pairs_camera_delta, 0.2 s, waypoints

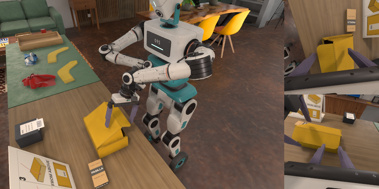R -131 34 1044, -65 76 1, -58 -51 64, 50. L -116 143 922, -26 85 46, -82 7 -58, 128. Base. Camera 818, 0 -79 -62

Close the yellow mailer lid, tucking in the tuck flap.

R: position x=+0 y=+0 z=+0 rotation rx=+0.0 ry=+0.0 rz=+0.1 | L: position x=-5 y=+1 z=-2 rotation rx=-3.1 ry=-2.9 rz=+3.8 | base forward=+0 left=+0 turn_left=+0.0
